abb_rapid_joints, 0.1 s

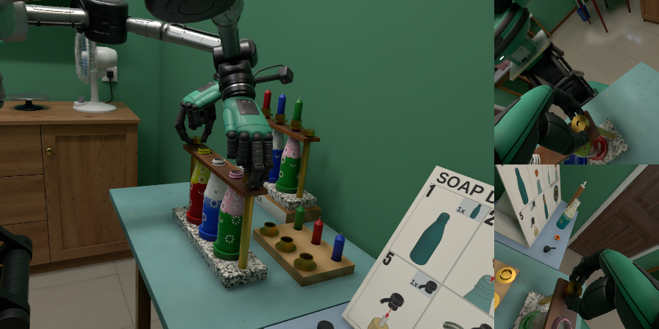R joints 111 17 -117 84 94 -106 159, 496 -132 210, 2 -2 -100, -13 -99 1, 21, tips 14 28 124, 23 64 125, 6 65 125, -10 43 56, -22 42 51. L joints 99 20 -105 59 122 -111 -143, 488 138 209, 1 0 -100, 100 -5 1, 22, tips 15 -28 124, 24 -65 125, 6 -65 125, -10 -43 56, -22 -42 51. Torso joints 293. Base. Camera 184 -679 435, 46 83 -31, 89 -45 9
T_ROB_R: MoveAbsJ [110.8,17.0,-116.9,84.3,94.1,-105.5,158.5], vmax, fine, tool0;
T_ROB_R: g_MoveTo 21.5;
T_ROB_R: Set_thumb [14.4,28.0,124.3];
T_ROB_R: Set_index [23.3,63.8,124.6];
T_ROB_R: Set_middle [5.6,65.2,124.8];
T_ROB_R: Set_ring [-10.5,42.9,55.8];
T_ROB_R: Set_little [-21.9,41.5,50.8];
T_ROB_L: MoveAbsJ [99.1,20.0,-104.7,59.5,122.1,-111.1,-142.7], vmax, fine, tool0;
T_ROB_L: g_MoveTo 21.7;
T_ROB_L: Set_thumb [15.4,-28.3,124.3];
T_ROB_L: Set_index [23.8,-65.3,125.3];
T_ROB_L: Set_middle [6.2,-64.6,124.6];
T_ROB_L: Set_ring [-10.2,-42.8,56.2];
T_ROB_L: Set_little [-21.9,-42.0,51.0];
Set_torso [293.4];
Set_base [0.0,0.0,0.0];

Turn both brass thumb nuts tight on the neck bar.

T_ROB_R: MoveAbsJ [111.0,17.3,-116.9,84.7,94.0,-105.7,157.3], vmax, fine, tool0;
T_ROB_R: g_MoveTo 7.6;
T_ROB_R: Set_thumb [14.9,31.0,123.8];
T_ROB_R: Set_index [23.3,63.3,124.6];
T_ROB_R: Set_middle [5.6,64.2,124.3];
T_ROB_R: Set_ring [-10.7,43.2,55.6];
T_ROB_R: Set_little [-21.4,41.3,51.0];
T_ROB_L: MoveAbsJ [99.3,20.3,-104.6,60.1,122.3,-110.9,-141.2], vmax, fine, tool0;
T_ROB_L: g_MoveTo 7.8;
T_ROB_L: Set_thumb [15.4,-30.8,123.3];
T_ROB_L: Set_index [23.3,-64.3,124.8];
T_ROB_L: Set_middle [6.2,-64.1,124.1];
T_ROB_L: Set_ring [-10.5,-42.7,55.9];
T_ROB_L: Set_little [-21.2,-41.2,51.6];
Set_base [0.0,-0.1,0.0];
